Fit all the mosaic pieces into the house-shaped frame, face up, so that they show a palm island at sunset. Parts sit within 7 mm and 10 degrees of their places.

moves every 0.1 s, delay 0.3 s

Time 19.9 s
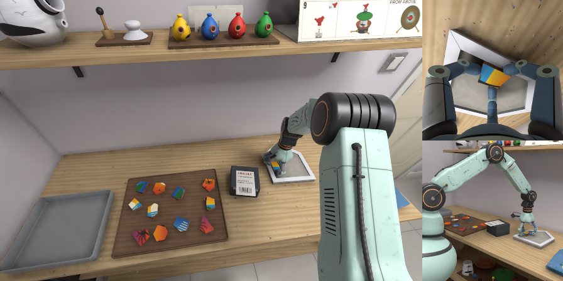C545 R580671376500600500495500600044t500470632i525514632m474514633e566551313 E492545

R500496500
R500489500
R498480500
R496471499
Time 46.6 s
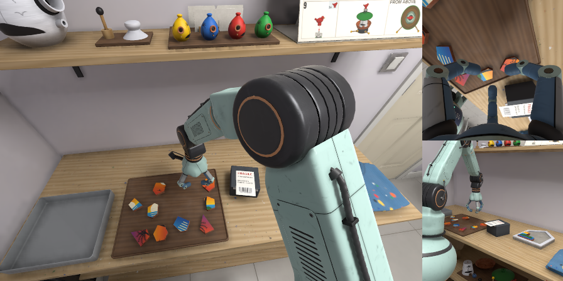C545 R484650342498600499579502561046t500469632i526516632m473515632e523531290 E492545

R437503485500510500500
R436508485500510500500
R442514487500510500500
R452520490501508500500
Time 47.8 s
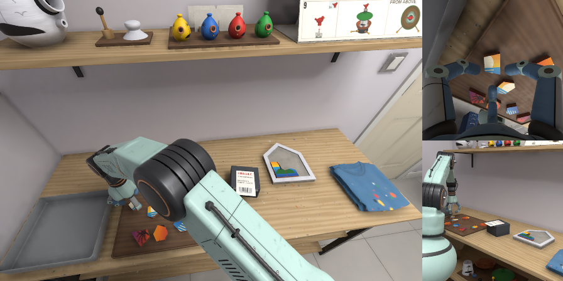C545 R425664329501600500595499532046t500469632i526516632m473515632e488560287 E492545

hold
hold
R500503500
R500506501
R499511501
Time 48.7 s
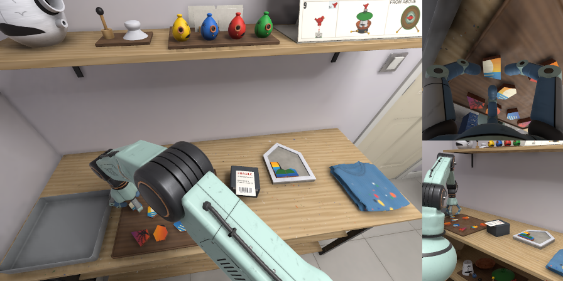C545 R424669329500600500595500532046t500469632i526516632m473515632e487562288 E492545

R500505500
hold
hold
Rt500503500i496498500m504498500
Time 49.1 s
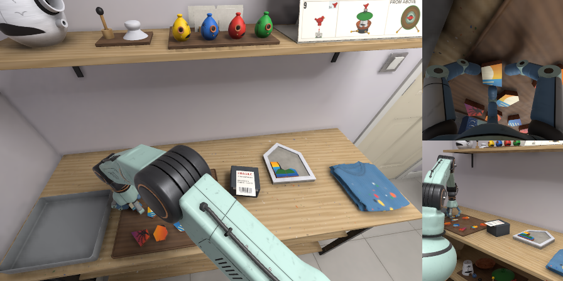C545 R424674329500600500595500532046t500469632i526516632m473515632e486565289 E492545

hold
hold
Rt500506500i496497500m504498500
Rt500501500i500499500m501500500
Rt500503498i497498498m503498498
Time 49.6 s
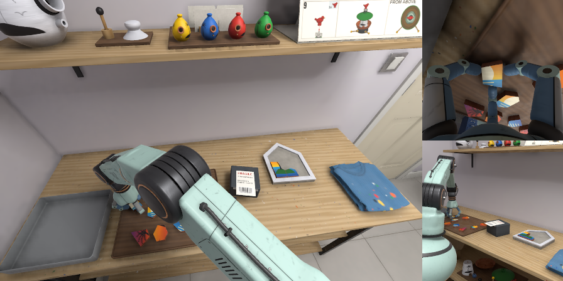C545 R425674329500600500595500532041t500471632i524514632m476514632e486566289 E492545

Rt500503498
Ri496497498m504497498
hold
hold
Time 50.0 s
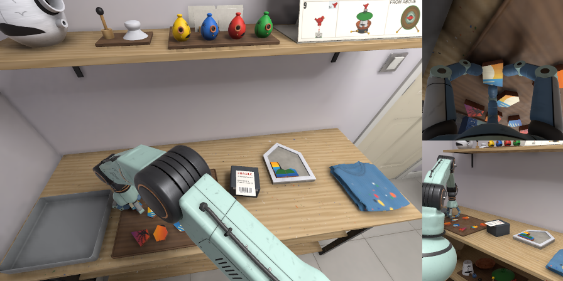C545 R424674329500600500595500532038t500472632i523514632m477514632e486566289 E492545

R500493500m503498499
R500485500
R502475501500501500500
R506466502m501500500
R517462504500502500500
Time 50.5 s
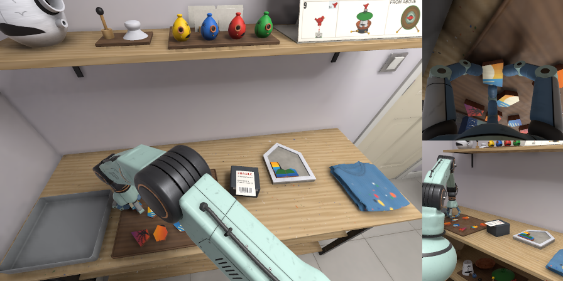C545 R425673329500600500595500532037t500473632i523514632m478513632e486565289 E492545

R529462508500504500500
R543468512500506500500
R554476514499507500500
R561486516499507499500
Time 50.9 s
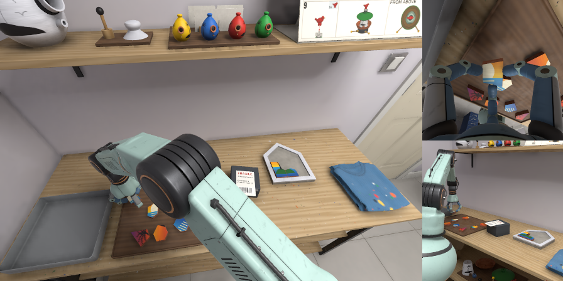C545 R428659330500600500595500530037t500473632i523514632m478512632e491555287 E492545

R563494517500507499500
R564499517500508499500t500504499i496496498m502499499
R565500518500509499500m503499499
R564500517500508499500
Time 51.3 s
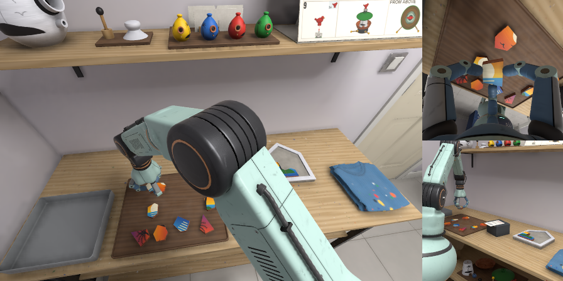C545 R450649336499600500598501521037t500473632i523514632m478512632e506540288 E492545

R564500517500508499500t500504498i495495497
R564500517500508500500
R564500517500508500500
R564499517500508499500
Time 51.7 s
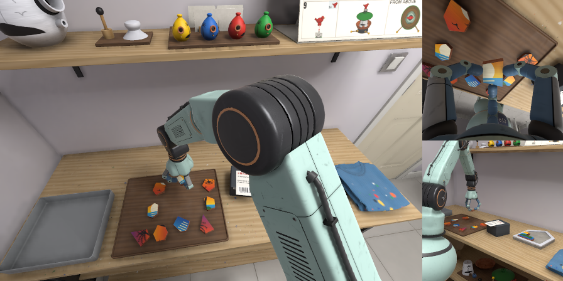C545 R478649343500600500600500509037t500473633i523514633m479513632e520532290 E492545

R563500517500508499500
R564500517500508499500
R564500517500508499500
R564500517500508499500
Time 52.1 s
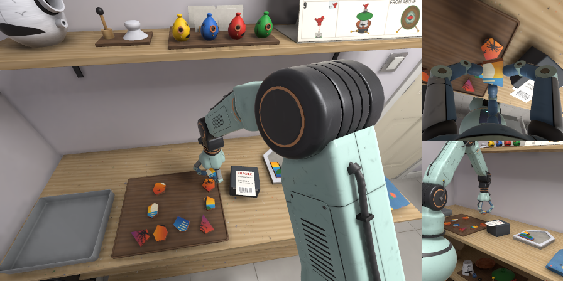C545 R506649351499600500600501496037t500473633i523514633m479513632e533529292 E492545

R564500518500508499500
R564500518500508499500
R564500517500508499500
R563500516501508499500m501500500
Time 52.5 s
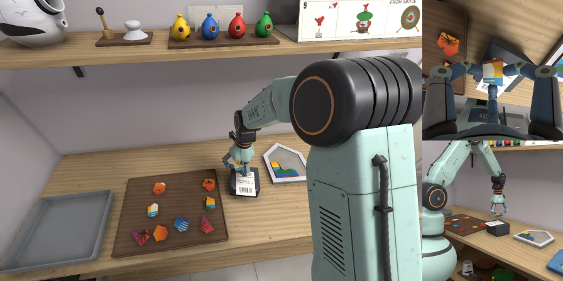C545 R534649358499600500599501484037t500473633i523514633m479513632e545529294 E492545

R564500517501508499500
R565500517500508499500t500503498i496496498
R564501517500508500500t500504498
R563505517500508500500i495495497
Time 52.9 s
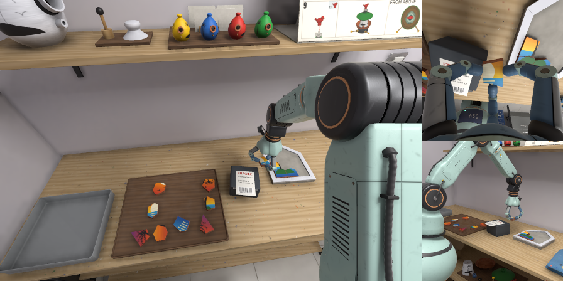C545 R562649365500600500596500472037t500473633i523514633m479513632e556532298 E492545

R561511516500507499500t500503498i496495497m500501500
R553519514501506499500
R542525511501505499500m501500499
R527528507501504499500t500504498i495495497m502499499
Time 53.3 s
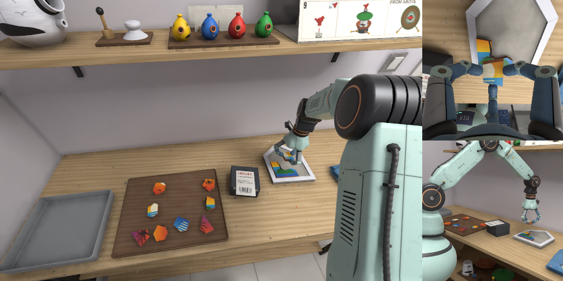C545 R590649373499600499592501461037t500473633i523514633m479513632e569539304 E492545

R515527504
R505521502
R501514501t500503499i497496498m499500500
R499507500
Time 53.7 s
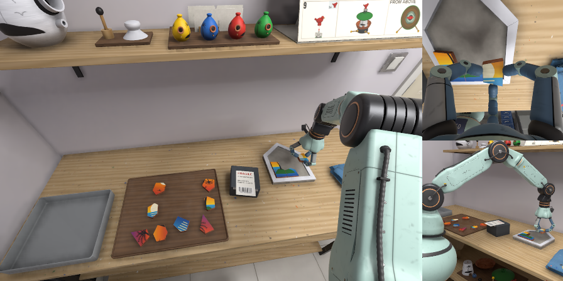C545 R609659377500600500589500454037t500473633i523514632m479513632e579551310 E492545

hold
Ri496496498m502498499
R500500500i497497498
Rm501499499
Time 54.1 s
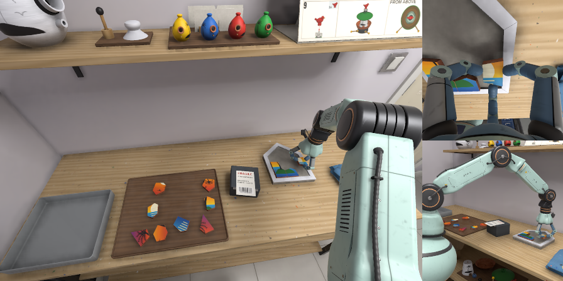C545 R610666378500600500588500453037t500473633i523514633m478513632e581555312 E492545

hold
hold
R500500499
R500500497
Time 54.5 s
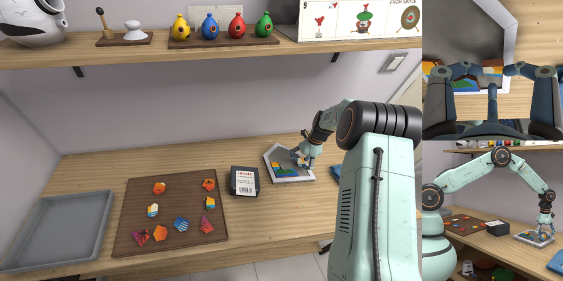C545 R610666378500600500589500453036t500473633i523514632m479512631e581555312 E492545

R501501497
R501502498
R500503499
R500503500
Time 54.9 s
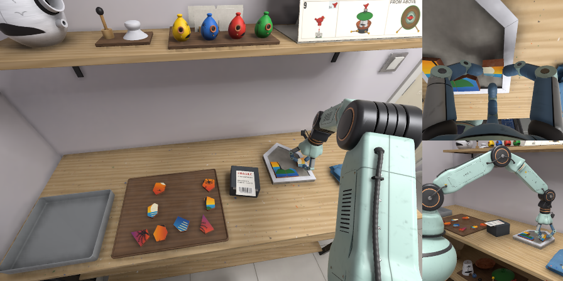C545 R610666377500600500589500453036t500473633i523514632m479512631e581555312 E492545

R500503501
R500504502
R500504502
R500504501
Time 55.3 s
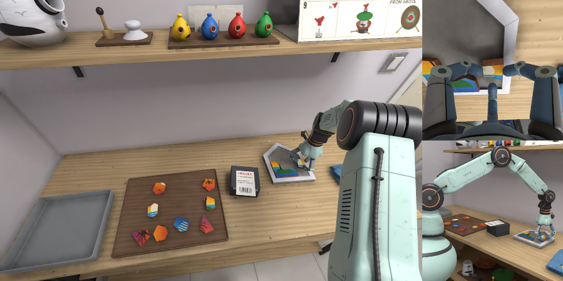C545 R610667377500600500589500453036t500473633i523514632m479512631e581555312 E492545

R500504500
R500504499
R500503499
R500503499
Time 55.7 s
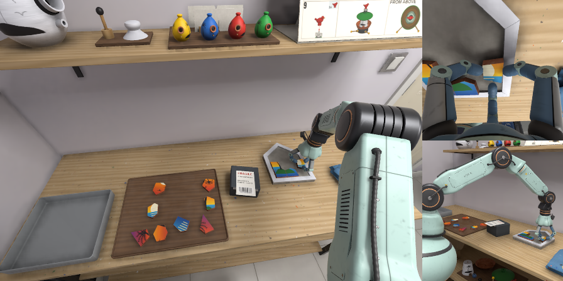C545 R610669378500600500589500453036t500473633i523514632m479512631e581557313 E492545

hold
R501502499
Rt500503498i497496498m499501502
Ri496495498
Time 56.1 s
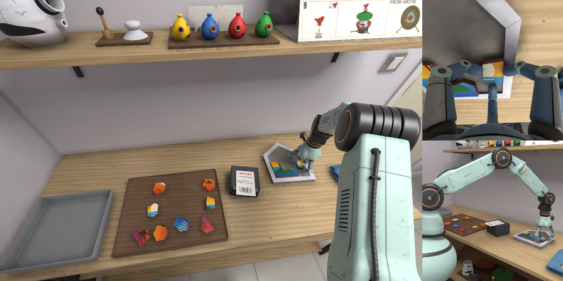C545 R610670377500600500589500453036t500473633i523514632m480512630e581557313 E492545

Rt500504498i496495497m500500502
Ri495495497
R500500500
hold
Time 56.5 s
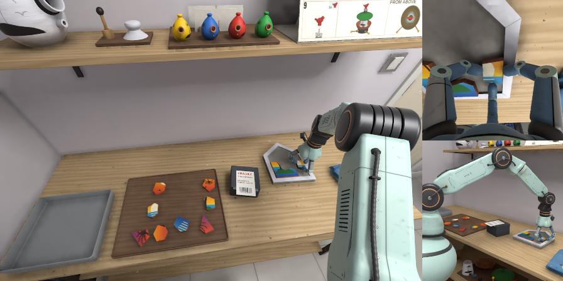C545 R611670377500600500589500453036t500473633i523514632m480511630e582557313 E492545

Ri496495497m499501501
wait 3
R500500501i497495498m498502502
R501500502500499500500t500503498i497496498
R501500502
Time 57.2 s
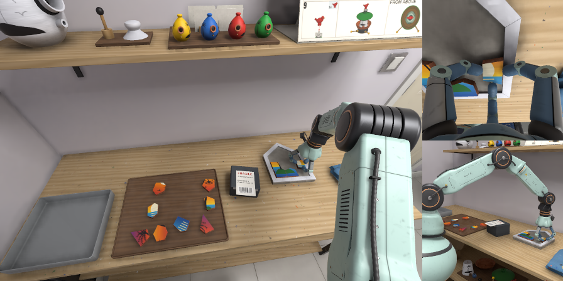C545 R611670377500600500589500453035t500473633i523514632m480511630e582557313 E492545

R501500502
hold
R500501501
hold
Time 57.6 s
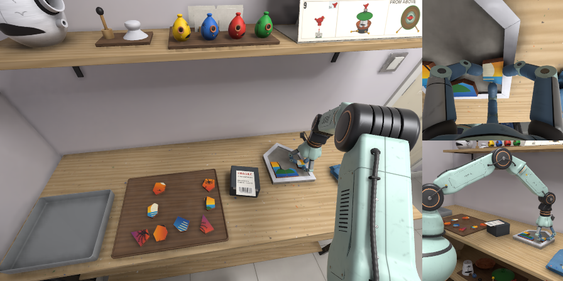C545 R611670378500600500589500454036t500473633i523514632m480511631e582557313 E492545

hold
Rt500504498i496495497m500501501
hold
Rm500500501
hold
Rt500503498i497496498
R500500500t500501499i499499499m500500501
R500499500t500499500i501501500m499501500
R500494500t500497500i503502500m497502500
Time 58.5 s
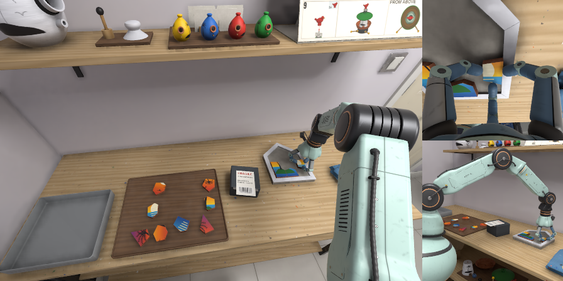C545 R611670378500600500589500454036t500473633i523514632m480512631e582558313 E492545

R500487500
R498479499500499500500i502501500m496502500
R494473497500497500500t500497501i504502502m494503503
R485470493500492500500t500495504i506502505m492504506
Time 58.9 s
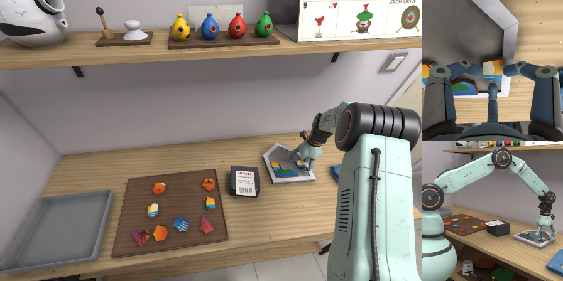C545 R611668378500600500589500454039t500471632i524515632m478513631e581557313 E492545

R475471488500488500500
R462476482500482500500
R453484477499477500500
R447492474499474500500
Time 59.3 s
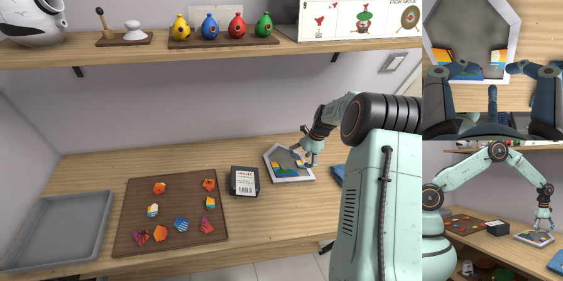C545 R606656376500600501592500462051t500467635i529517635m471517635e578549309 E492545

R445497473499473500500
R444499473499472501500
R443500472499472501500t500499500
R443500472500473501500
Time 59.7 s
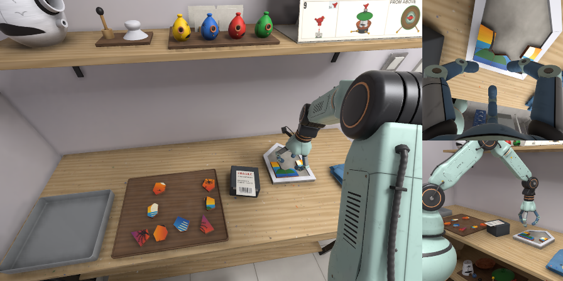C545 R586651366501600501600499496055t500465636i531518637m469518637e568536301 E492545

R443500472500473501500t500499501
R444500472499472500500
R444500472499472500500
R444500473499473501500
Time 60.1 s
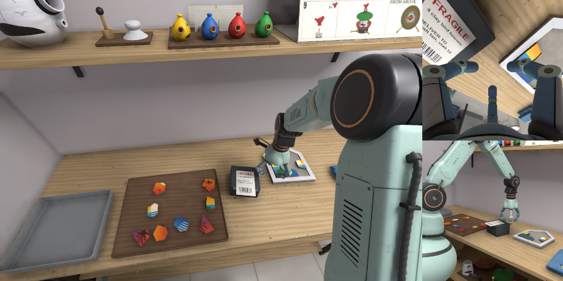C545 R561650353500600501593499537055t500464637i531518637m469518637e557527293 E492545

R444500473499473501500
R444500473500472501500
R444500473500472501500
R444500472499473501500
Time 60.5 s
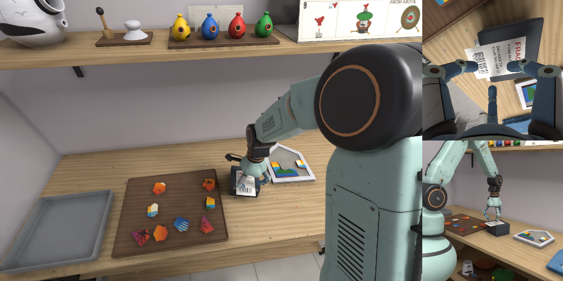C545 R536650341501600500570499572056t500464637i531518637m469518637e547522287 E492545

R443500472499473501500
R443500473499473501500
R444501473499473501500
R444505473500472501500
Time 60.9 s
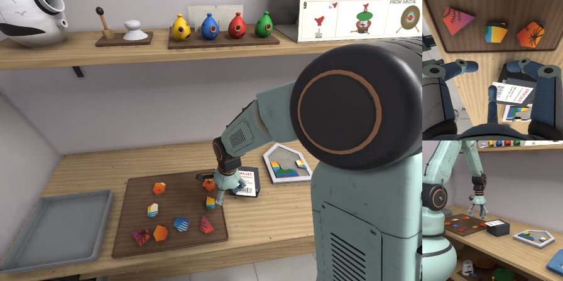C545 R512650329501600500534499594056t500464637i531518637m469518637e538520281 E492545

R446510474500474501500
R453516478499478501500
R463522482499482500500
R476524489500488501500
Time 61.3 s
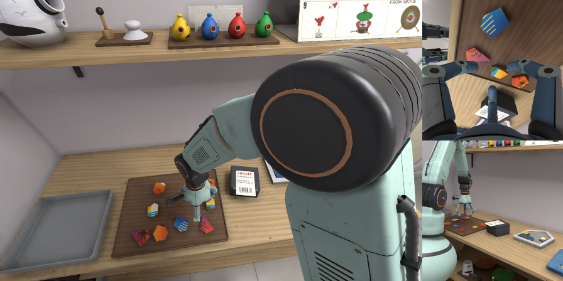C545 R488652317500600501494499600056t500464637i531518637m469518637e527521278 E492545

R487523493500493501500
R494518497
R498512500
R500506500
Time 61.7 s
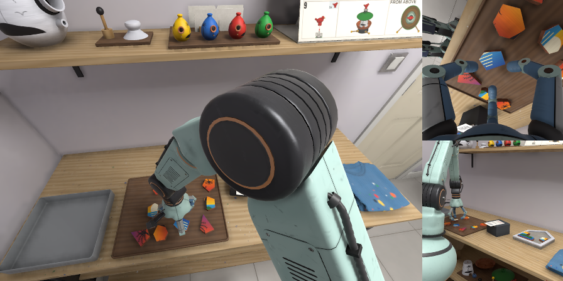C545 R474661311501600500470500596056t500464637i531518637m469518637e516528280 E492545

R501502500
hold
hold
hold
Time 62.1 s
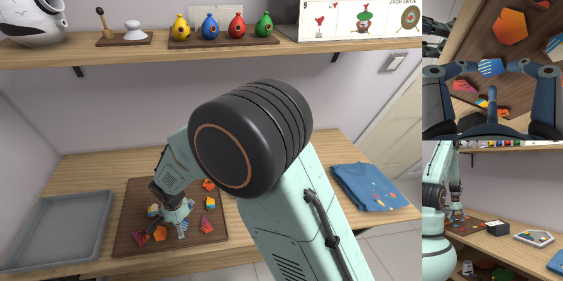C545 R473665310500600500469500595056t500464637i531518637m469518637e512531282 E492545

R500503500
R500507499
R500511499500499500500
R501513499
R501514500
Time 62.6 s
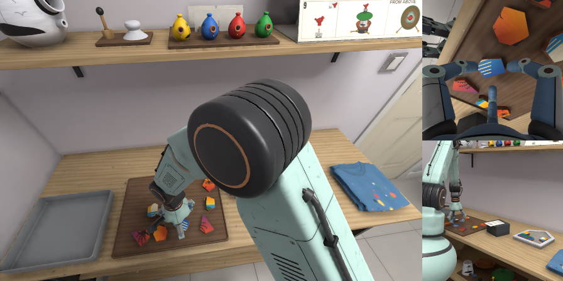C545 R473666310500600500469500595056t500464637i531518637m469518637e512531282 E492545

R500513500
R500509500
R500505500
hold
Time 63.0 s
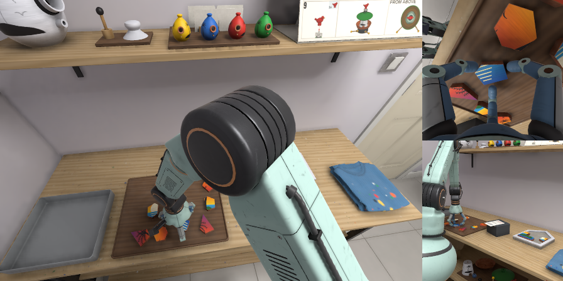C545 R473672310500600500468500595056t500464637i531518637m469518637e510534284 E492545

hold
Rt500503498i496498495m504498495
Rt500505495
Ri496498496m504498496
Rt500502499i499500500m499500500
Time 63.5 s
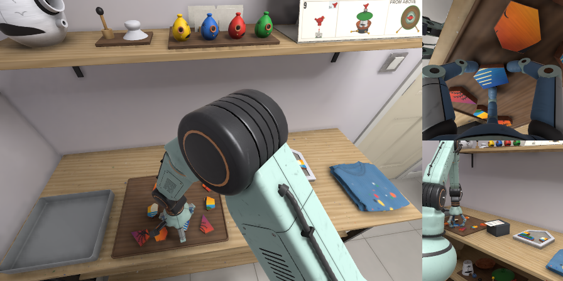C545 R473674310500600500468500595056t500464637i531518637m469518637e508536286 E492545

Rt500499503i497498500m502498500
Rt500501502i495497498m505497498
Rt500502501
Rt500505497i495497497m506497497
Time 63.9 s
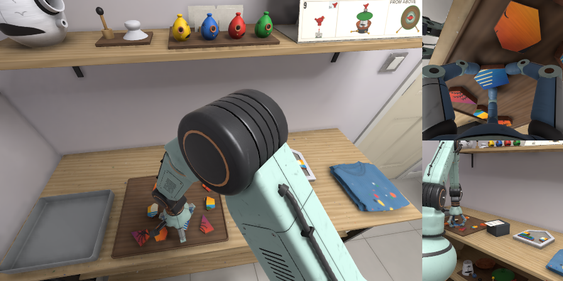C545 R473674310500600500468500595050t500467634i528516633m472517633e508536286 E492545

Rt500505496
hold
Rm504497498
R500499500
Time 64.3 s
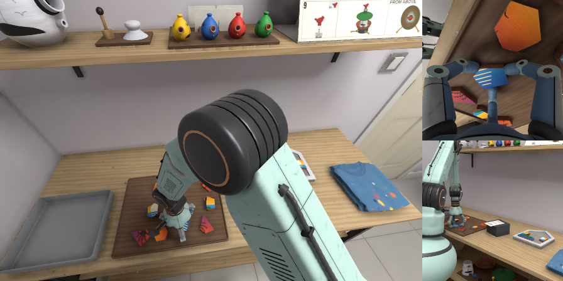C545 R473674310500600500468500595047t500467636i526515632m473515633e508536286 E492545

R500493500
R501485500
R502475501500501500500
R506466502500504500500
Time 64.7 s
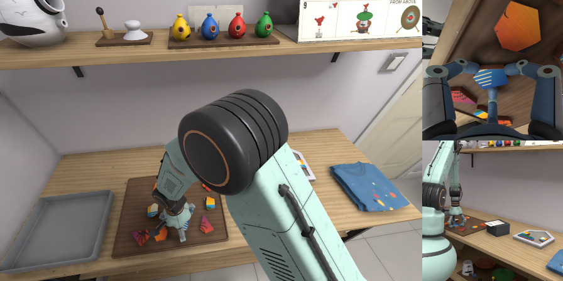C545 R473673310500600500468500595047t500467634i526515632m473515633e508536285 E492545

R516462507500509500500
R527462512500515500500
R540468518499522499500t500504499i497497499m504496498
R551476523499529499500
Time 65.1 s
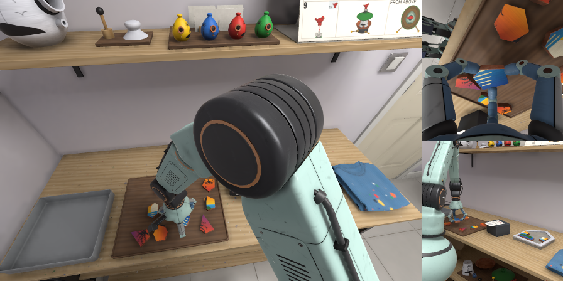C545 R475661311500600500472500596047t500467634i526515632m473515633e514529281 E492545

R558487526500533499500
R560495526500534499500
R561499527500534499500
R562500527500534499500
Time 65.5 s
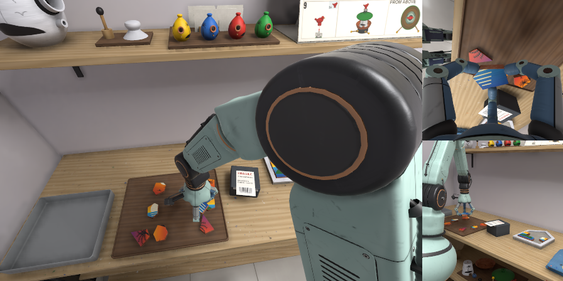C545 R494649319500600500509500600047t500466635i526515632m473515632e528521277 E492545

R562501527500535498500
R561501527500534498500
R562501527500534498500
R562501527500534498500
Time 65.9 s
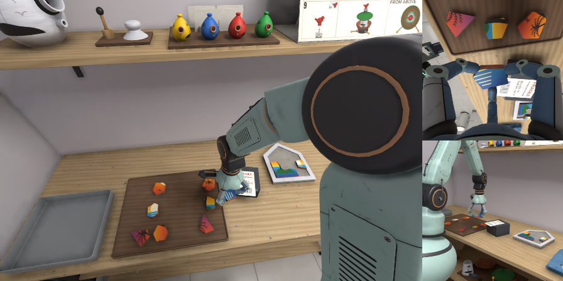C545 R521648330500600499556501583047t500466635i526515633m473515632e539519279 E492545

R562501528501535499500
R561501527501534498500
R562501527500534498500
R562501527500534498500
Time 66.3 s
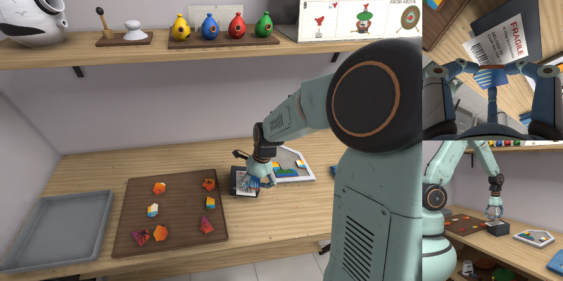C545 R547648342500600498590501544047t500466635i526515633m473515632e549521284 E492545

R562501528501535498500
R561502528501535498500
R561506527501534499500
R559512526500532499500
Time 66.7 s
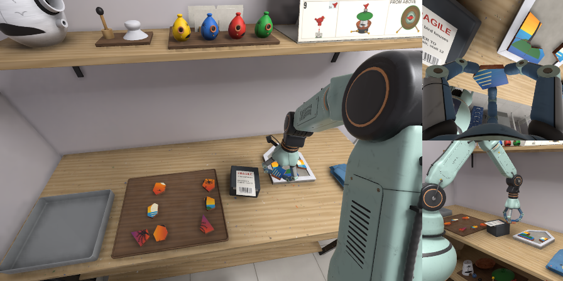C545 R574648353501600498600499494047t500466635i526515633m473515632e559526291 E492545

R550520522500528498500
R541527518501523498500
R526529512501514499500
R514528506501508499500
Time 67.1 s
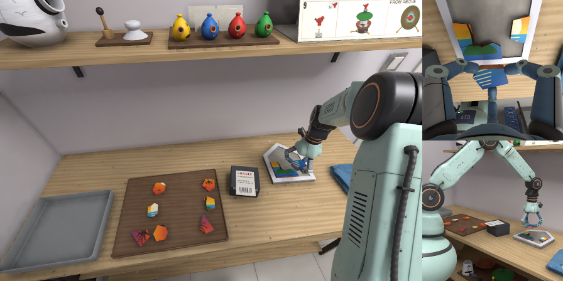C545 R599652364501600498585498447047t500466635i526515633m473515632e571536300 E492545

R506523503
R502516501
hold
R499502500
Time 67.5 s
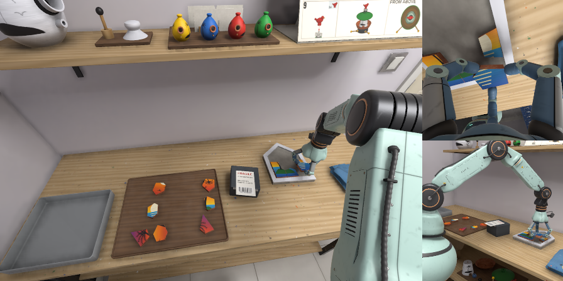C545 R609663369501600498572498431047t500466635i526515633m473515632e579547307 E492545

hold
hold
Ri498497498
hold
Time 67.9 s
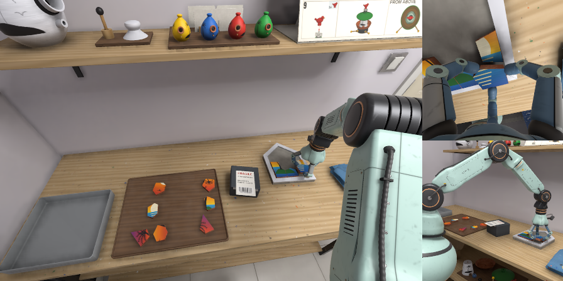C545 R610666369502600499572498431047t500466635i526515633m473515632e580549309 E492545

hold
R500501499499501499500
R501503498498501498500
R501505498497501498500
R500505499498501499500
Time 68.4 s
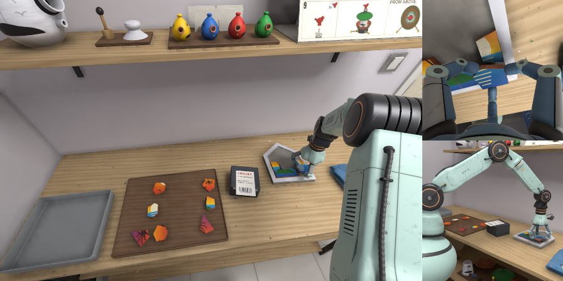C545 R609666369502600499573498431047t500466635i527514632m473515632e580549309 E492545

R499505500
R500505500
R500505500
R500505500
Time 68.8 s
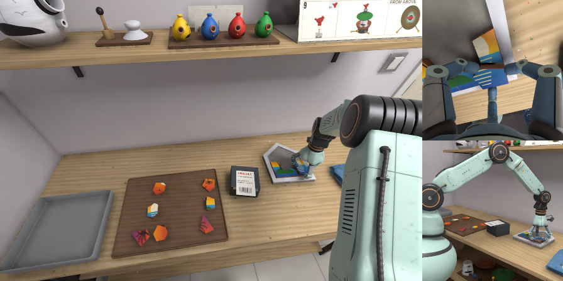C545 R610668368504600496571494430047t500466635i527514632m473515632e580551310 E492545

R500505500
R500503499
R501502499
hold
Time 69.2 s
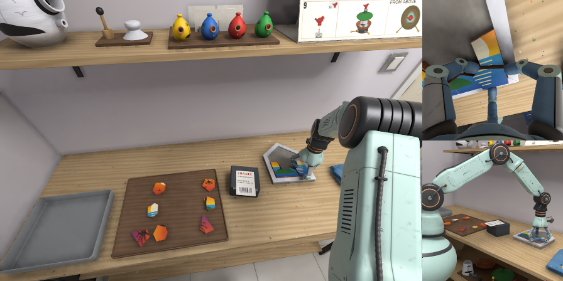C545 R610670368504600496571494430047t500466635i527514632m473515632e580552311 E492545

hold
Rt500505498i498498500m503497499
hold
hold
